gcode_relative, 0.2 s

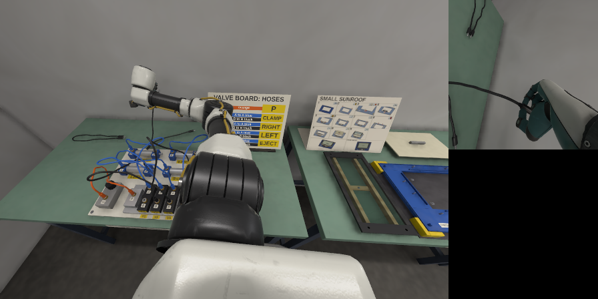R 392 -763 267, -24 -54 -81, 87 -48 6, 1, tips 18 36 105, 19 57 107, 7 45 63, -10 43 55, -22 42 50. Base. Head -85 49. Camera -2 -85 680, 6 -65 -76, -100 -9 0

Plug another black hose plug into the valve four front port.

G91 G1 X14.8 Y-0.4 Z45.9 A-7.6 B3.8 C6.9 S0.0
